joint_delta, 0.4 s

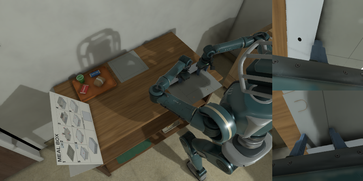R joints 88 37 -97 105 -94 82 -111, 439 -130 13, 1 0 -100, 1 100 0, 60. L joints 84 23 -90 95 -96 88 -17, 452 57 21, 0 1 -100, -100 -2 0, 0. Torso joints 298. Base. Camera -83 639 1075, 51 -22 -83, -50 -86 -8

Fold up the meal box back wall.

R496500497498495495500500 L547473514412543527437500 B500500500
